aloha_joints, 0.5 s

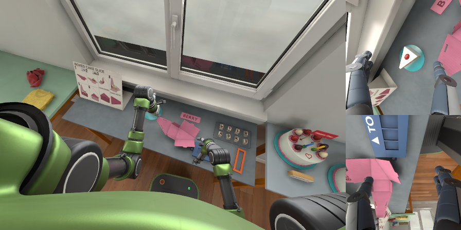R joints -17 -28 120 5 -48 -157, 343 -85 126, 0 34 -94, -100 0 0, 126, tips 0 -75 145, 12 74 147, -12 74 147. L joints 4 5 106 12 -112 20, 563 232 208, 59 5 -81, -74 -37 -56, 126, tips 0 75 146, 12 -74 147, -12 -74 147. Torso joints 751. Base. Camera 97 14 960, 48 10 -87, 21 -98 0
[0.064, 0.084, 1.846, 0.214, -1.957, 0.347, 1.00, 0.000, 0.075, 0.146, 0.012, -0.074, 0.147, -0.012, -0.074, 0.147, -0.302, -0.489, 2.088, 0.081, -0.833, -2.745, 1.00, 0.000, -0.075, 0.145, 0.012, 0.074, 0.147, -0.012, 0.074, 0.147, 0.751, 0.000, 0.000, 0.000]

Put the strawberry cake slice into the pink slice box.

[0.133, 0.165, 1.744, 0.419, -1.959, 0.677, 1.00, 0.000, 0.075, 0.146, 0.012, -0.074, 0.147, -0.012, -0.074, 0.147, -0.302, -0.489, 2.088, 0.081, -0.833, -2.745, 1.00, 0.000, -0.075, 0.145, 0.012, 0.074, 0.147, -0.012, 0.074, 0.147, 0.751, 0.000, 0.000, 0.000]
